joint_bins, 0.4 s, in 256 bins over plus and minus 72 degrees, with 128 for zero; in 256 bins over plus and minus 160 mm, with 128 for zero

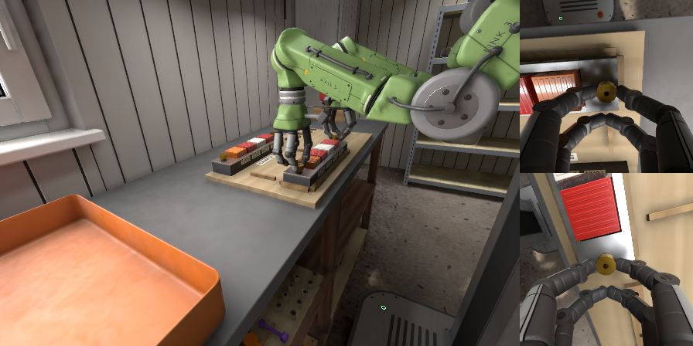R joints -6 -8 8 117 110 159 129, 381 -163 928, 0 0 -100, 98 -22 0, 18, tips 19 -17 147, 18 17 146, -18 6 143, -18 -5 143. L joints -10 -13 26 101 117 151 31, 406 144 927, 0 0 -100, 10 99 0, 18, tips 19 17 146, 18 -17 146, -18 -6 142, -18 5 142. Torso joints 823. Base. Camera 156 652 1152, 52 -75 -40, -83 -55 -6

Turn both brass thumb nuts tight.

128 127 134 123 130 126 94 44 128 117 132 128 143 133 128 136 131 128 120 131 130 131 122 132 126 131 158 46 128 140 132 128 112 133 128 120 131 128 136 131 128 128 128 128
